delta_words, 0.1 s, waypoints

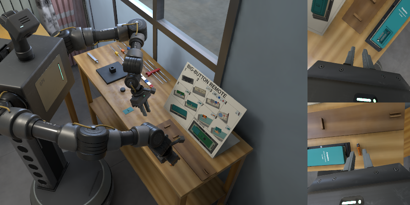R 85 1083 699, 29 92 25, 64 0 -77, 23. L -40 1053 973, 30 94 -19, -52 0 -85, 23. Base. Camera 1133, 0 71 70, 100 0 0

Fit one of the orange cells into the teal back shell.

R down 2 near 1 tipaway 0 L left 23 away 85 tipaway 1 ccw 16 tipleft 1 close 1
